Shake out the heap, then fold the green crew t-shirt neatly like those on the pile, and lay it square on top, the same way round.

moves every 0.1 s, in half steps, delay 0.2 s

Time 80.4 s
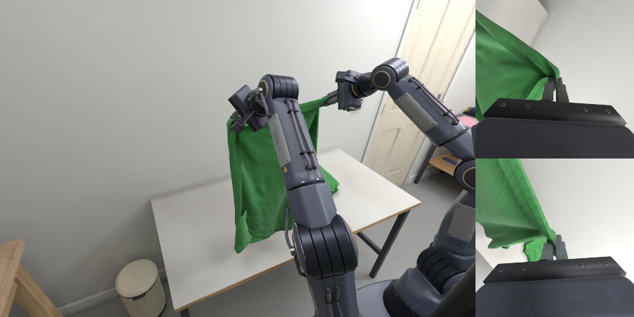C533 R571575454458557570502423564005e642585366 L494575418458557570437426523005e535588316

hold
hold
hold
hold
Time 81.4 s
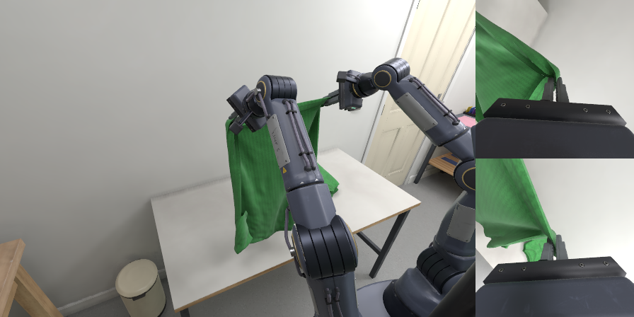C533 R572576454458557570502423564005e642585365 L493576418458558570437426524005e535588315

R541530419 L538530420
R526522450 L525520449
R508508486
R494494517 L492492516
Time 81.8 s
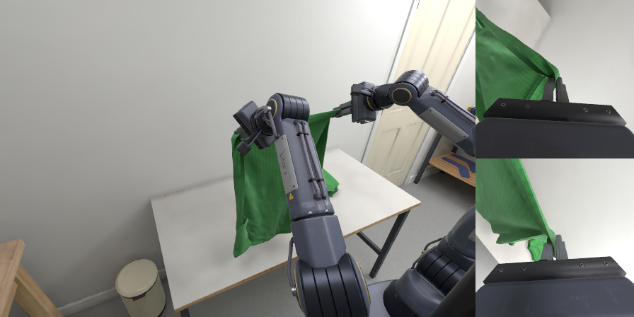C533 R580581441457557571503423564005e661585360 L499582404458557571438425523005e533590297

R485482531e445492487 L484482533
R484476537e427492488 L483476539
R484474537e430496499 L481476538
R486476538 L484476537
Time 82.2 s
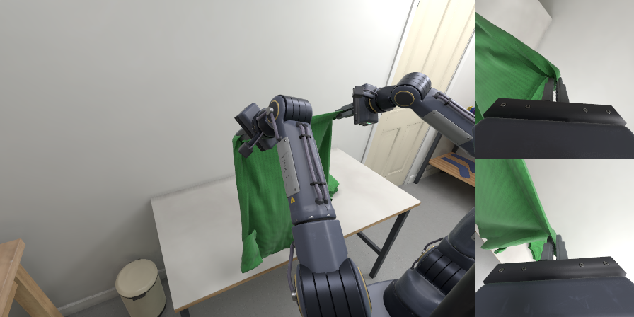C533 R579581442458557570502423564005e659585359 L498581405459558570437426524005e533590299

R484476537 L484476537
R486476538 L484476537
R485476535 L484476537
R484474537 L484476537
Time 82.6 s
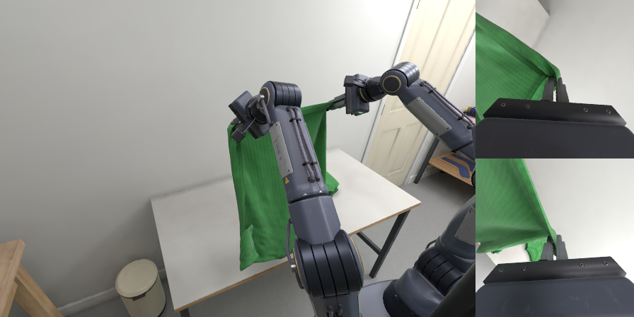C533 R575577450458557570502423564005e646584361 L494577413459558570437426524005e534588310

R484474537 L484476537
R486476538 L484476537
R487476536 L484476537
R484476537 L486476538
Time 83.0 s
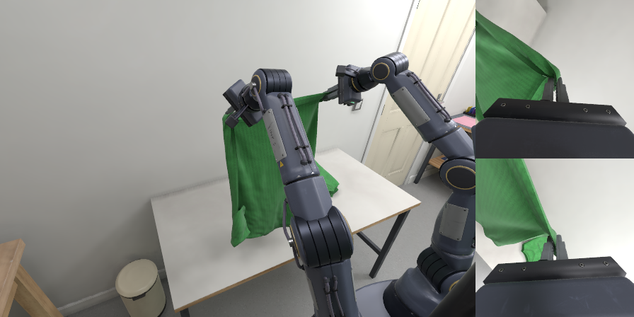C533 R571572459458558570502423564005e634587370 L491572421459558570437426524005e535588323

R490486527 L490484527
R498494511
R508496484 L508498484
R515506465 L515508465
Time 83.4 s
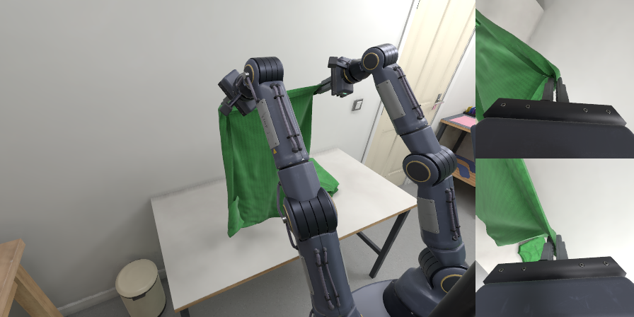C533 R568569467458558570502423564005e624594384 L487568429459558570437426524005e535592340

R523516455 L519516455
R523522455 L520522456
R522524462 L520522461
R521522463 L519522462
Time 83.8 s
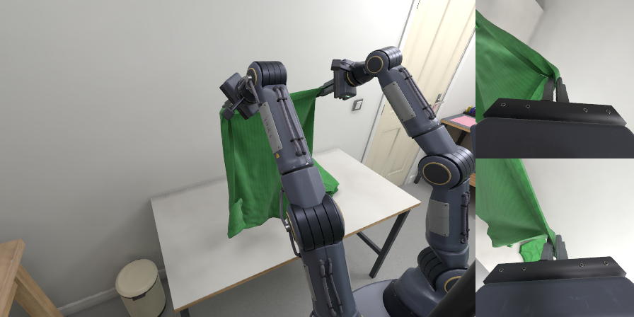C533 R570570461458557570502423564005e631588374 L489570424458557571437426523005e535589329

R523520460 L521520459
R522520457e556492474 L522520457
R522520457e562494484 L520520456
R521520459e562498491 L519520458
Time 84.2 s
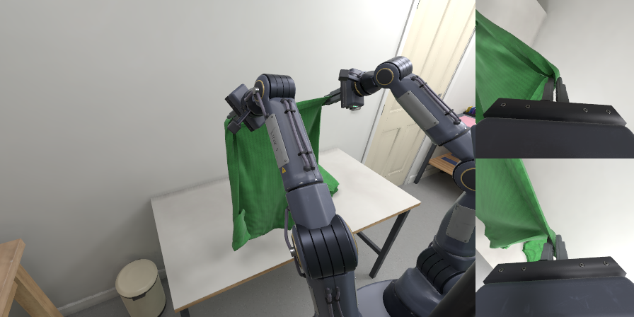C533 R574575454458557570502423564005e642585364 L493575416458557571437426523005e535588314

R521520459e560500498 L520520461
R521520459e562504503 L521520459
R521520459e560506509 L519518458
R517516466e548506511 L517514466
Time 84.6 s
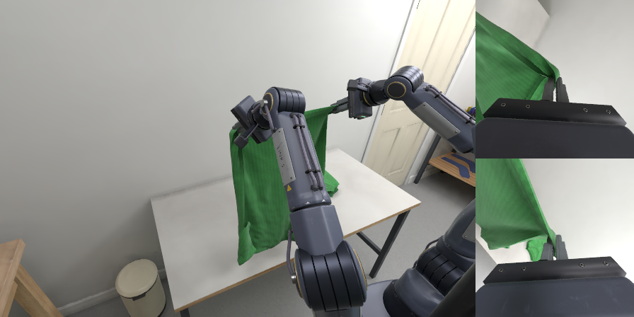C533 R577579445458557570502423564005e656585361 L497580408458557571437426523005e533589302

R510508480e524504508 L510508480
R502498501 L499498502
R492488521 L489488521
R486480534 L485480535
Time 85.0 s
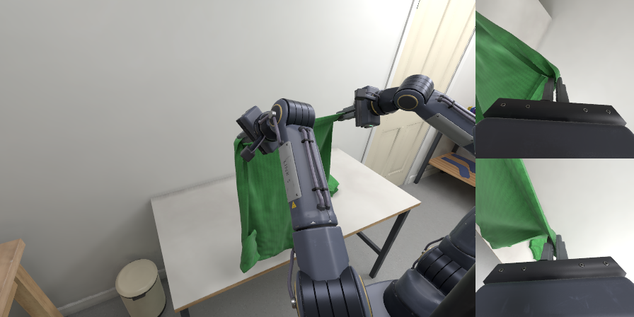C533 R580583439458557571503423564005e665586363 L500583401458557571437426523005e532591295

R483476539 L483476539
R485476540 L483476539
R486476538 L484476537
R485476535 L485476535
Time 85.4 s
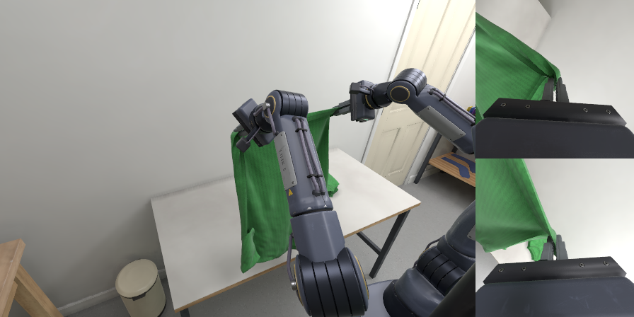C533 R578580445458557570502423564005e657585363 L497580408459558570437426524005e533589303

R485474535 L485476535
R485476535 L484478537
R484476537 L484476537
R486476538 L482476536
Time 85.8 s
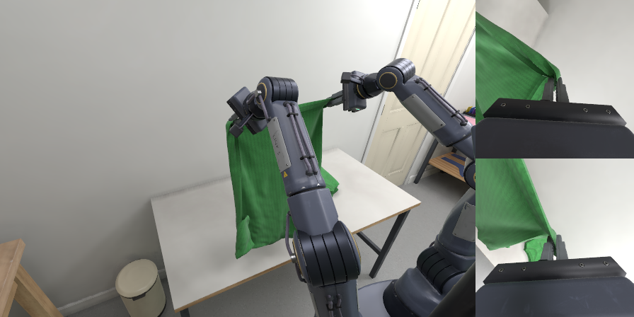C533 R574575453458558570502423564005e645585367 L493575416459558570437426524005e535588314

R486476538 L484474537
R484474537 L484476537
R486478534 L486478534
R492490521 L492488521
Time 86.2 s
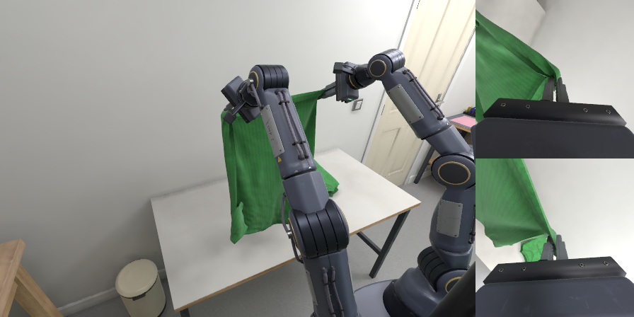C533 R570570461458557570502423564005e633588376 L489571424459558570437426524005e535589329

R502496501 L501494503
R513500475 L510502476
R520510461 L518512459
R521518454 L521518454
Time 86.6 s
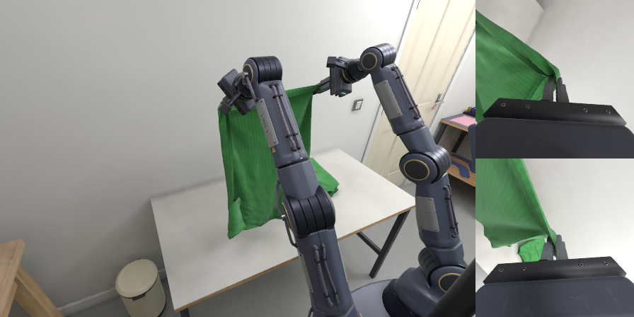C533 R567569467458558570502423564005e625594385 L487568429458558570437426524005e535592340

R522522457 L521522459
R522522462 L519524462
R522522462 L520522461
R521520459e548490464 L519518458
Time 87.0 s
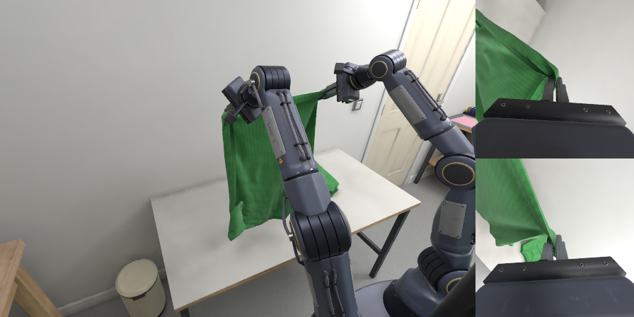C533 R571572458458557570502423564005e638587372 L491572421458557571437426523005e535588323

R521520459e549494471 L519518458
R522520457e556496483 L519520458
R521520459e560500495 L521520459
R521520459e558502501 L521520459
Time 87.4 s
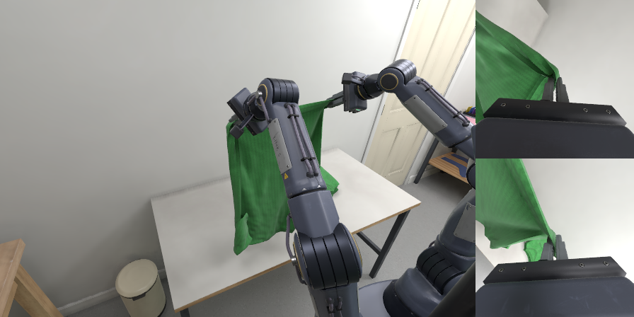C533 R575576451458557570502423564005e649585364 L494576413458557571437426523005e534588310

R519522458e556506504 L519520458
R520520461e553508509 L518518459
R515512472e535506508 L514512471
R507502488e512500503 L507504488
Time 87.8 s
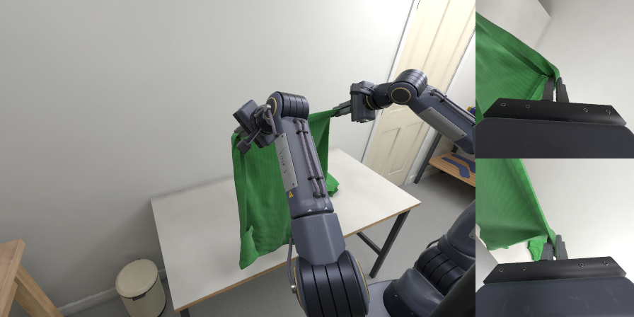C533 R579581442458557570503423564005e662585364 L498581405458557571437426523005e533590299

R491488518 L493488519
R479474548 L477474549
R472466567 L468466567
R469464573 L467464571
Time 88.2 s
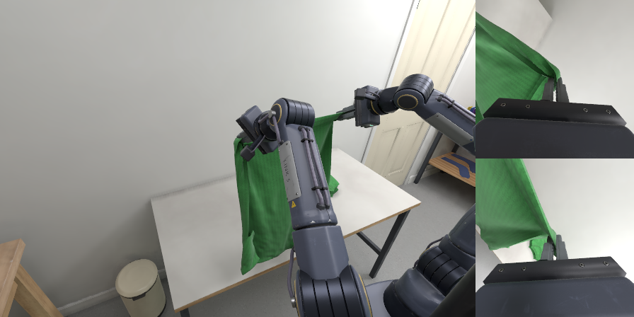C533 R580582440458557570502423564005e664585365 L499582403458557571437426523005e532591297

R468462570 L468462570
R471462565 L470462566
R474464561 L473464563
R482476543 L481476542
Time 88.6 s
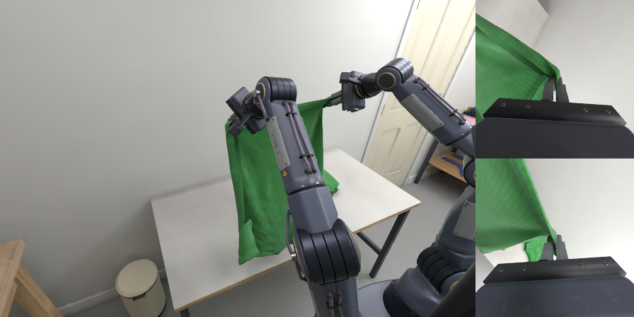C533 R573575455458558570502423564005e645585369 L492575418459558570437426524005e535588316

R495490516 L493490515
R510500480 L511500479
R522508457 L521510459
R525518452 L522520450
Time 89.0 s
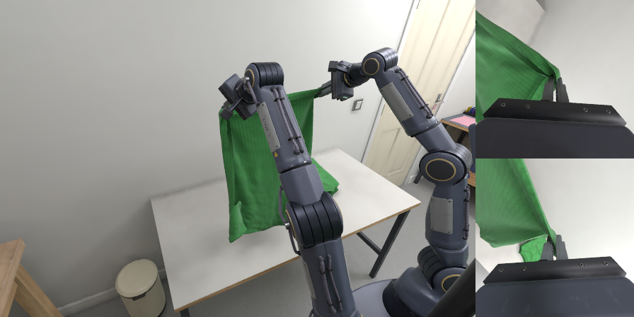C533 R568571465458558570502424565005e632590379 L488571427459558570437426524005e535590332

R522522457 L520524456
R514518473 L514516473
L506506490
hold
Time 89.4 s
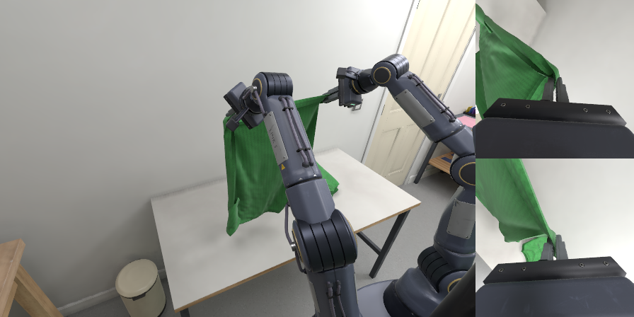C533 R572574456458557570502423564005e644586370 L492575419458557571437426523005e535588317

hold
hold
L503496495
hold
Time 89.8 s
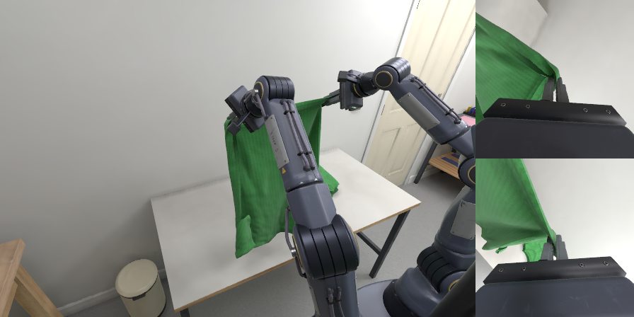C533 R573576455458557570502423564005e646585369 L492576418458558570437426524005e535588316

hold
hold
L504496498
hold
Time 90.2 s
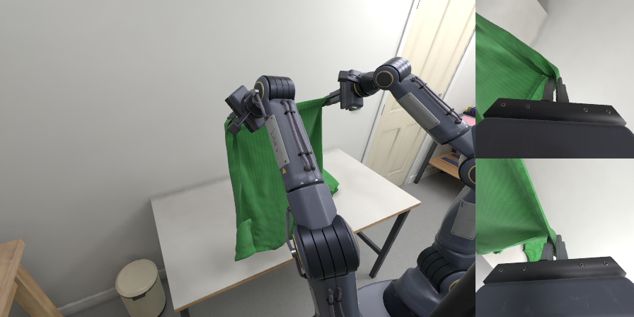C533 R573575455458557570502423564005e646585369 L492576418458557570437426523005e535588315

hold
hold
hold
hold
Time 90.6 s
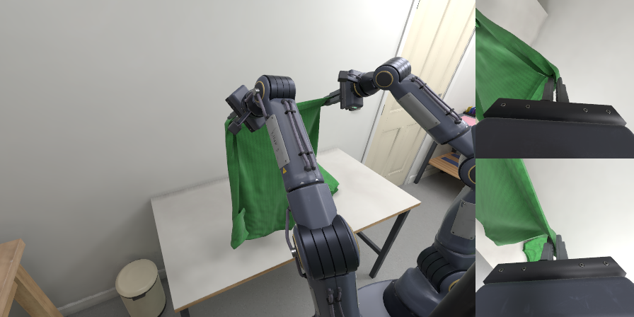C533 R573575455458557570502423564005e646585369 L493575418458557570437426523005e535588316

hold
hold
B500501500
B501505500
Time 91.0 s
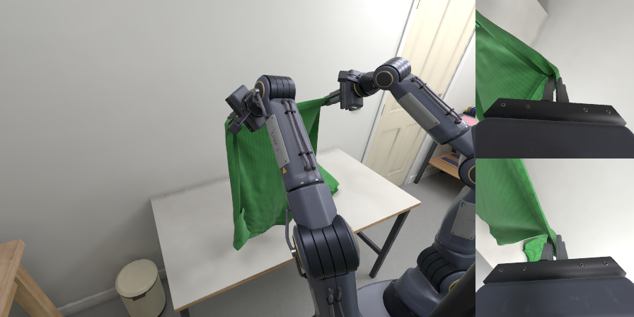C533 R573575455458557570502423564005e646585369 L493575418458557570437426523005e535588316

B503511500
B506518500
B508525500
B510531500
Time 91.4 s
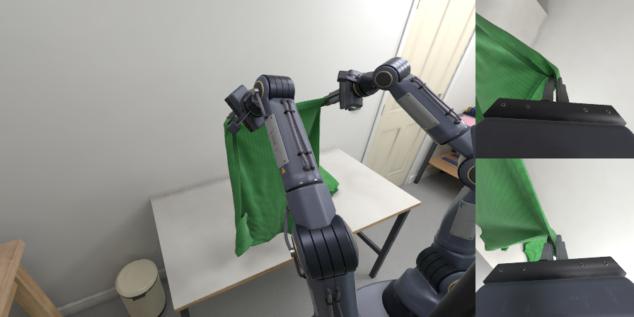C533 R572575455458557570503423564005e644585369 L491575417458557570437426523005e533588315

B512538500
B513543500
B514549500
B516554500
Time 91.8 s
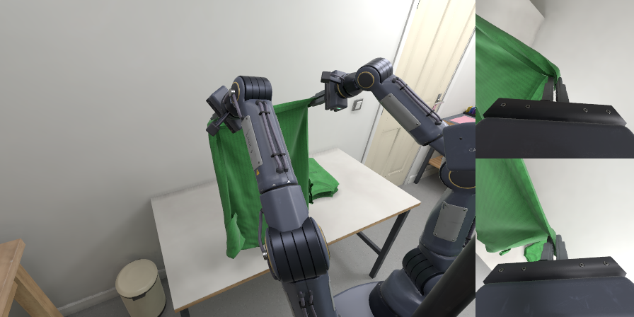C533 R558575453458557570502423564005e631585367 L478575416458557570437426523005e520588314

B518558500
B520563500
B520566500
B521569500
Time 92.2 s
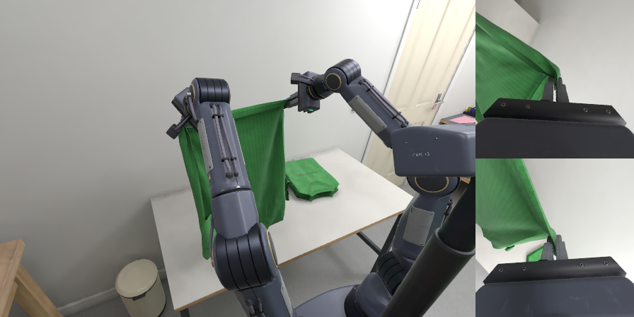C533 R536575450458557570503423564005e608585364 L456575412458557571437426523005e498588310

B521571500
B522572500
B522572500
B522573500
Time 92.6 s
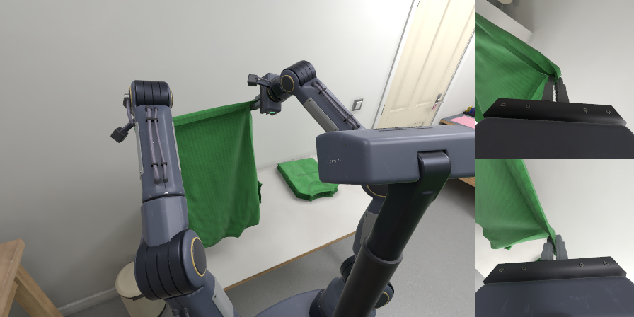C533 R506575446458557570502423564005e579585360 L426575408458557570437426523005e468588306

B522573500
B522570499
B521569500
B520566500
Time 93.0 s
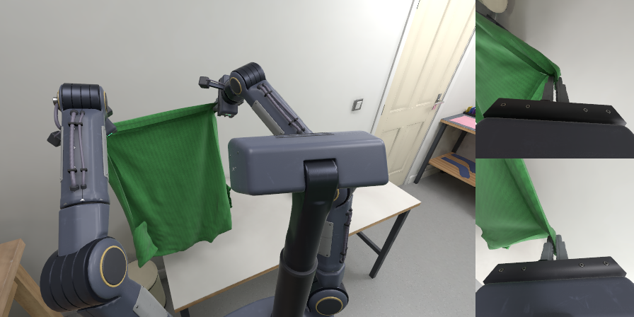C533 R474575442458557570502423564005e547585356 L394575404458558570437426523005e437588302

B519563500
B519562500
B517556500
B515551500
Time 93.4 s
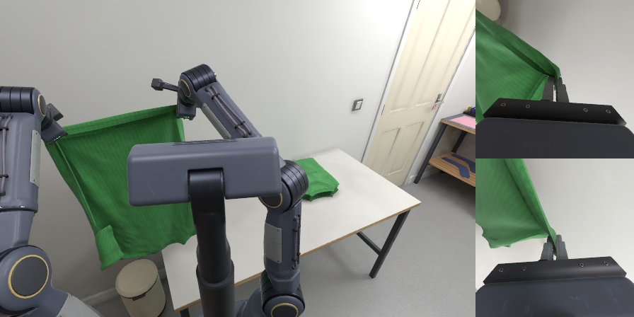C533 R446575438458557570503423564005e518585352 L366575400459557571437426524005e408588298

B514546500
B513541500
B511535500
B508528500
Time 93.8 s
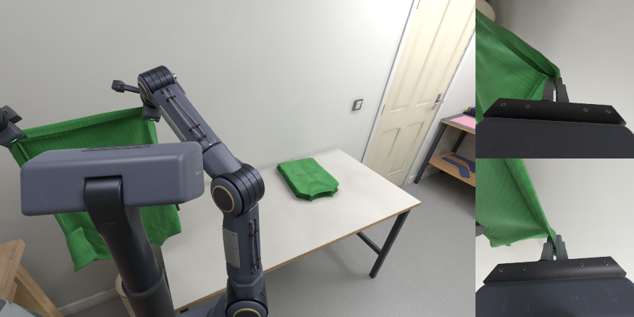C533 R423575435458557570503423564005e496585349 L343575397459557571437426524005e385588295

B506521500
B505515500
B503509500
hold
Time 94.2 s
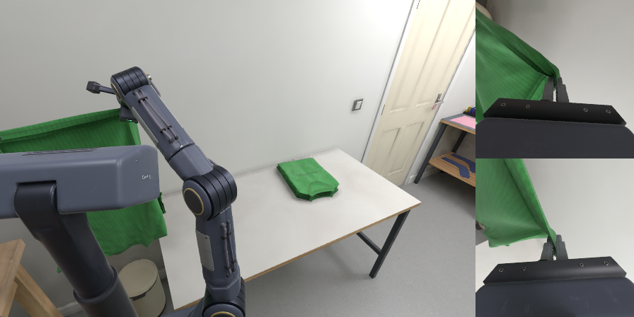C533 R410575433458557570502423564005e483585347 L330575395459557571437426523005e373588293

hold
hold
hold
hold
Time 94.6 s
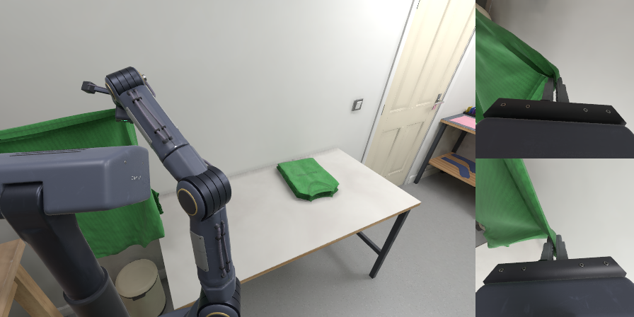C533 R408575433458557570502423564005e481585347 L328575395459557571437426524005e370588293

R501500498
hold
hold
hold
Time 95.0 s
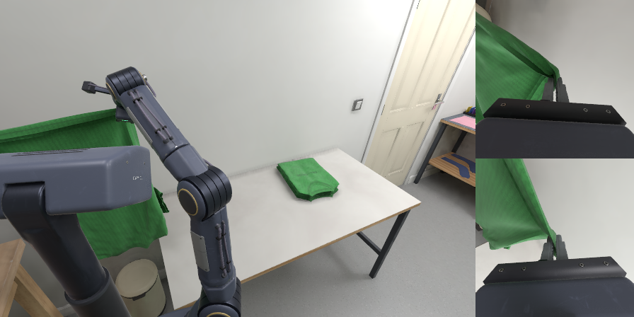C533 R408575433458557570502423564005e481585347 L328575395458557571437426523005e370588293

hold
hold
hold
hold
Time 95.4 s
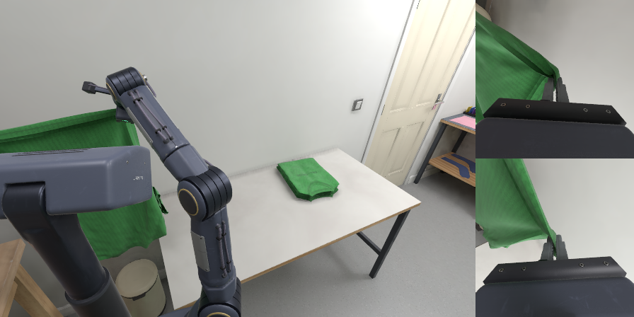C533 R408576433458557570502423564005e481585347 L328575395458557571437426524005e370588293

hold
hold
hold
hold
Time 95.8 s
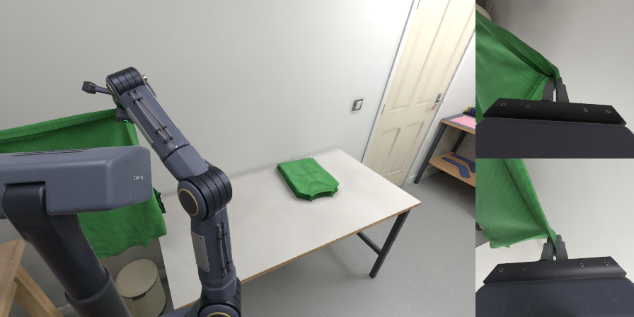C533 R408576433458557570502423564005e481585347 L328575395458557571437426524005e370588293

hold
hold
hold
hold
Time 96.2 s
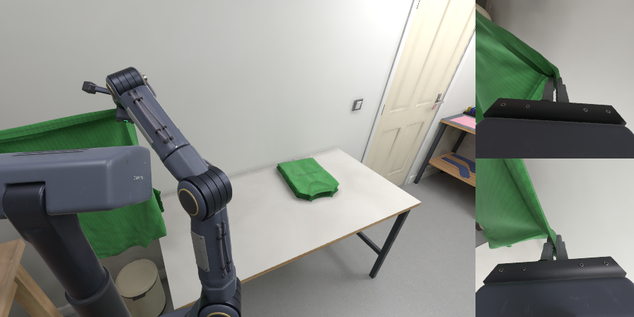C533 R408576433458557570502423564005e481585347 L328575395458557571437426524005e370588293

hold
hold
hold
hold
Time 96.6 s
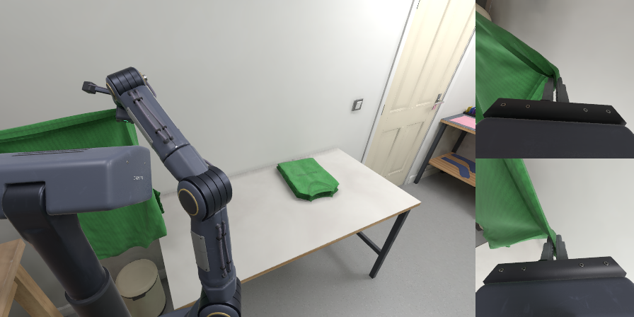C533 R408576433458557570502423564005e481585347 L328575395458557571437426524005e370588293

hold
hold
hold
hold
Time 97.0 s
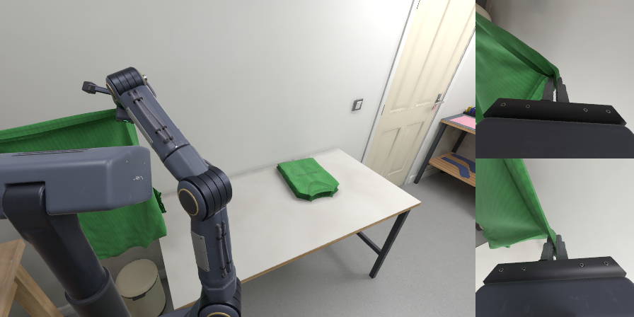C533 R408576433458557570502423564005e481585347 L328575395458557571437426524005e370588293

hold
hold
hold
hold
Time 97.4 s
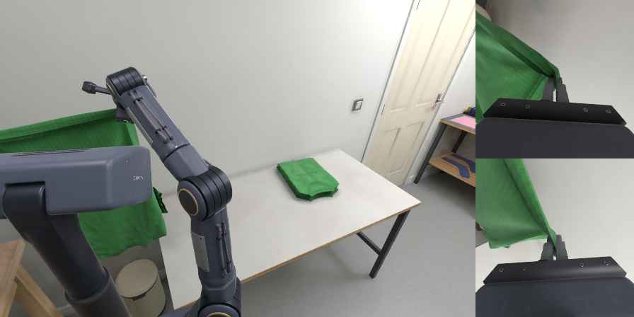C533 R408576433458557570502423564005e481585347 L328575395458557571437426524005e370588293

hold
hold
hold
hold
hold
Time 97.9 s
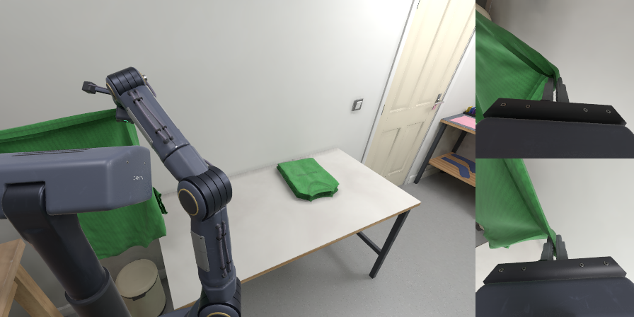C533 R408576433458557570502423564005e481585347 L328575395458557571437426524005e370588293

hold
hold
hold
hold
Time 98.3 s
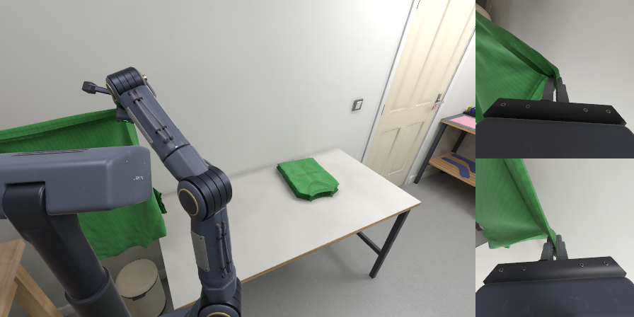C533 R408576433458557570502423564005e481585347 L328575395458557571437426524005e370588293

hold
hold
hold
hold
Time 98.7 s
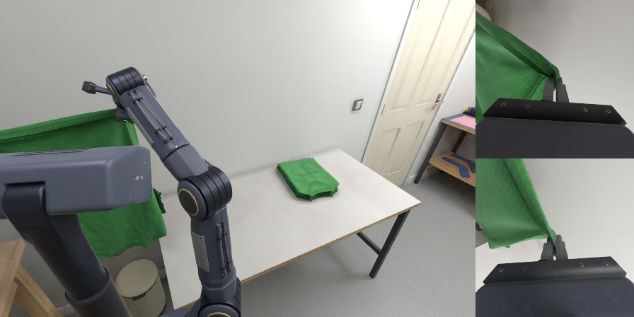C533 R408576433458557570502423564005e481585347 L328575395458557571437426524005e370588293

R503498495 L501498498
R499498483498504503500 L493498500500502500500
R495498466493508507500 L482500503499504502500
R489502446487512513500 L468502506497506501500
R487506430484516518500 L459504510496508502500
R484508424481520519500 L457508513496510502500
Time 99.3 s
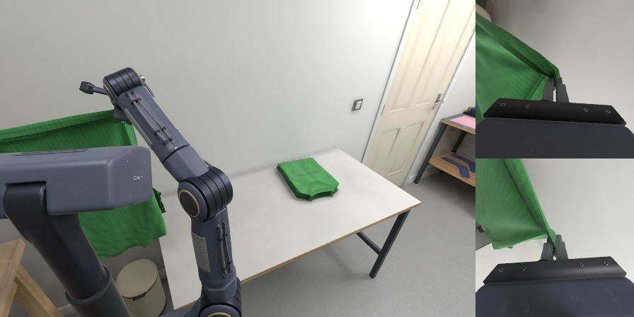C533 R407576429458558570506425566005e481585345 L326575396459558571438426525005e370588294

R481510425481520519500 L457512516496510502500
R480514431480520521500 L461514521494510501500
R479518435480520521500 L468516525494510501500
R477522439476518520500 L477520530495508504500
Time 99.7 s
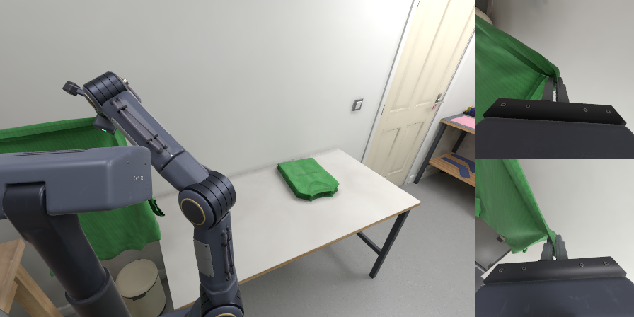C533 R403577415460561568524435572005e483584340 L317577399464560572440426531005e368589301

R473526441472516518500 L481524531495506504500
R474534444471512517500 L484532533495504504500
R473542445471512517500 L483542534492504505500
R472548447470512519500 L486548534494504506500
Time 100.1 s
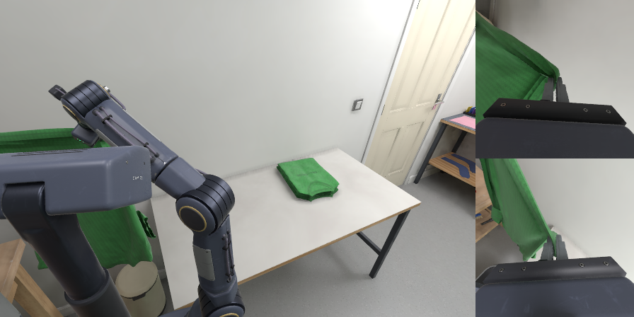C533 R398582403459566563542453577005e482584337 L311582405468562571443427538005e365592310

R472554450470512519500 L486552534495504504500
R475556456471510517500 L488554530495506504500
R478556463471510517500 L490558531492506505500
R482558472469510516500 L490558531492504505500
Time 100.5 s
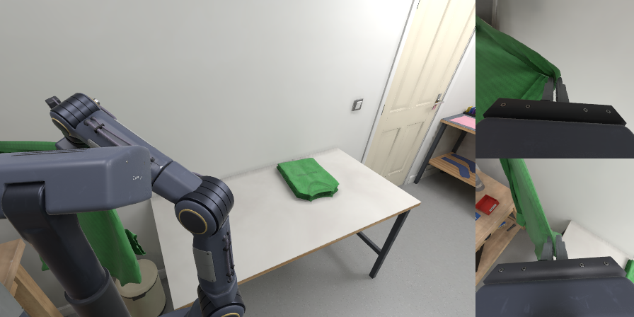C533 R391592392456573552554476581005e483584335 L307592412468565569446427543005e363594315

R483560478471510513500e503500499 L494560532495504504500
R486562482471508508500 L500562533495504504500
R488564481472506506500 L508562536495504504500
R491562485475506506500 L516560538495504504500
